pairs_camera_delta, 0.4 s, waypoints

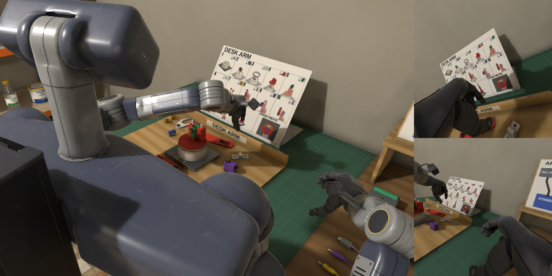R 264 139 730, -37 39 84, 45 -72 53, 68, tips 15 5 124, 24 89 125, 6 88 125, -10 40 66, -22 39 59. L 108 -51 1008, 19 67 72, -37 73 -58, 17, tips 15 -24 125, 15 -69 125, 6 -44 74, -10 -40 66, -22 -39 60. Base. Camera 657, 3 -84 -55

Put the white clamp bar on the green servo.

R: position x=+0 y=+0 z=+0 grip=+1 thumb thumb_x=+0 thumb_y=+0 thumb_z=+0 index index_x=+0 index_y=+0 index_z=+0 middle middle_x=+0 middle_y=+0 middle_z=+0 ring ring_x=+0 ring_y=+0 ring_z=+0 little little_x=+0 little_y=+0 little_z=-1 | L: position x=+11 y=+34 z=+24 rotation rx=-12.1 ry=-22.1 rz=-7.8 grip=-1 thumb thumb_x=+0 thumb_y=+0 thumb_z=+0 index index_x=-1 index_y=+0 index_z=+0 middle middle_x=+0 middle_y=+0 middle_z=+0 ring ring_x=-1 ring_y=+0 ring_z=+0 little little_x=+0 little_y=+0 little_z=+0 | base forward=+0 left=+0 turn_left=+0.0
